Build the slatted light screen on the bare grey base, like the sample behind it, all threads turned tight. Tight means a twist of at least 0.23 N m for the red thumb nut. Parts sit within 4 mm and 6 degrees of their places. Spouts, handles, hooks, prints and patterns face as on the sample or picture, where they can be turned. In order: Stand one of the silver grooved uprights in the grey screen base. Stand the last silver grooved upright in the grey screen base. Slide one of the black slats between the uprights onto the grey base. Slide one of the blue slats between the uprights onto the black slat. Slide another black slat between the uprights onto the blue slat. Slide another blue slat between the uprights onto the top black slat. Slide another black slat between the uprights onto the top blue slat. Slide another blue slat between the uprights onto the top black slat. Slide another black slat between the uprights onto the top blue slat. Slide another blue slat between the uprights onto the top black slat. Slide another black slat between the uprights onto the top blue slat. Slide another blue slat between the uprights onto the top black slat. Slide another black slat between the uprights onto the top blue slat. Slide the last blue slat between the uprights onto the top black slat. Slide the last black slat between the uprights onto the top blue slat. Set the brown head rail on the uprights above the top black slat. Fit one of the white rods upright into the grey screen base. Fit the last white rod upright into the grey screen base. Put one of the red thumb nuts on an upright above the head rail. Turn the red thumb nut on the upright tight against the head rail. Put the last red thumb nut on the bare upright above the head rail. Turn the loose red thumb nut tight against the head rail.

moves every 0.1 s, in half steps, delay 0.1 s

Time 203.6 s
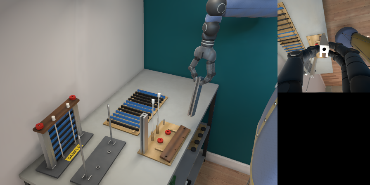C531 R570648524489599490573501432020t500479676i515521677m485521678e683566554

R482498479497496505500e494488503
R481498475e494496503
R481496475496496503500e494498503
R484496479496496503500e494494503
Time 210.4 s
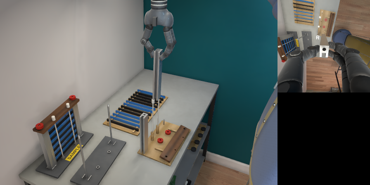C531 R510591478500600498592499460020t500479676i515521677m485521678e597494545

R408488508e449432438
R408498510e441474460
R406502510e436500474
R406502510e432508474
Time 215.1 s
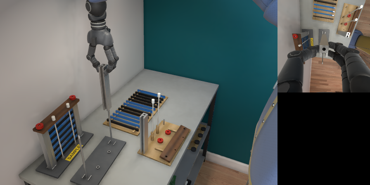C531 R454613487500600502592501460020t500479676i515521678m485520677e552492521

R502580498e473548509
R501592496e472558512
R501594496e472562512
R503598495e471564510
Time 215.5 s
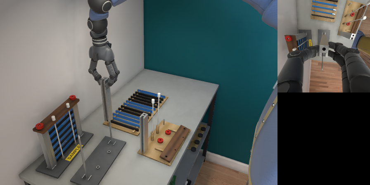C531 R454631487500600503592501460020t500478676i515521678m485520677e547501522

R504598497e474572513
R501596496e478594523
R502588498e482592522
R504574497e484568511
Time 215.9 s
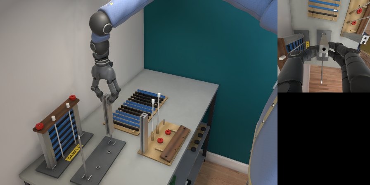C531 R454650487500600503592501460020t500479676i515521678m485520677e542516525

R501552496e486544503
R501530496e490528500
R501518496e494520501
R501512496e494516499
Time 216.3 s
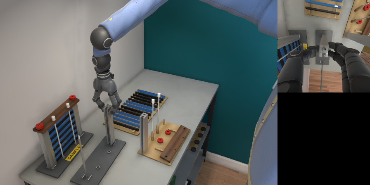C531 R454666487500600503592501460020t500478676i515521678m485520677e539526527

R502512498
R502510498
hold
hold
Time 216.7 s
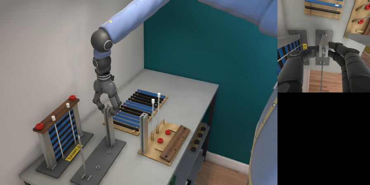C531 R454668487500600503592501460019t500478676i515520677m485520677e538528527

R502508498500496500500
R504508497500492500500
R504508497500498500500
R502494498500506500500
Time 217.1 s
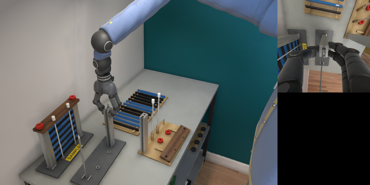C531 R454669487500600503593501462020t500479676i515521678m485520677e538529527

R502496498500510500500
R502496498500510500500
R502496498500502500500
R502496498500494500500
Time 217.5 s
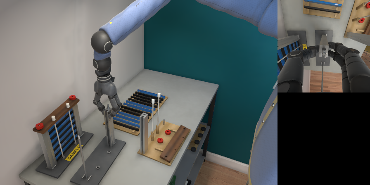C531 R454669487500600502591501459020t500479676i515521678m485520677e539529527

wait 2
R502498498t500518493i500486495m500486495
Rt500506498i500495499m500495499
Rt500499500i500501500m500501500
Rt500498500i500502500m500502500
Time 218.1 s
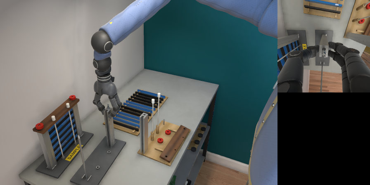C531 R454669487500600502592501460020t500478676i515521678m485521677e539529527

Rt500497500i500503500m500503500
Rt500497500i500504500m500504500
Rt500492500i500507500m500507500
Rt500494500
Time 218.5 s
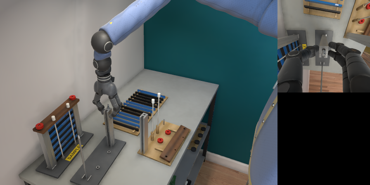C531 R454669487500600502592501460029t500474677i515525678m485525677e539529527

hold
Ri500502500m500502501
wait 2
R501492496
R501474496
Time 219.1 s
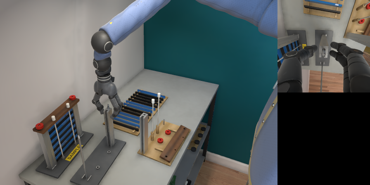C531 R454669487500600502592501460040t500468677i515530678m485530678e539529527

R500448498
R500418498e513450495
R509404494e520442496
R544426485500504500500
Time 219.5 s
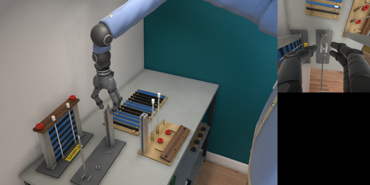C531 R454660487500600502592501460040t500468677i515530678m485530678e541522527

R583462478500510500500
R608488471498510498500
R618500467498508498500e557500540
R621506462500508498500e556500538
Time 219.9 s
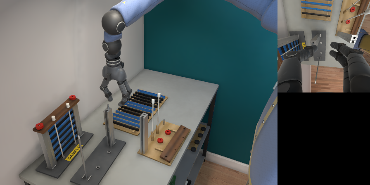C531 R465649484499600502590502456040t500468677i515530678m485530678e552516534

R615506461500506498500e551504533
R596512467500504498500e540516529
R573520476498504498500e529520523
R540534486e511526514
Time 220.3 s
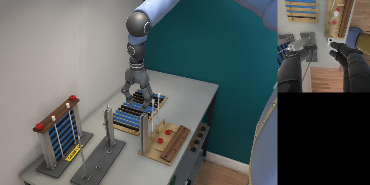C531 R492651477499600502588502452040t500468677i515530678m485530678e563516540

R513540493
R502528498
hold
hold
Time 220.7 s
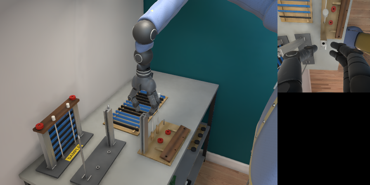C531 R497658475499600501587501451040t500468677i515530678m485530678e563521542

hold
hold
R499516496
R499534496
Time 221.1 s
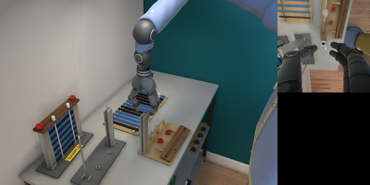C531 R497658475500600501587501451040t500468677i515530678m485530678e563521542

R500540498
R500536498
R501532496
R503528495e489520498
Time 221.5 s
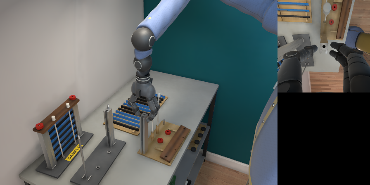C531 R497666476500600501587500450040t500468677i515530678m485530678e561526542

R504516497
hold
hold
hold
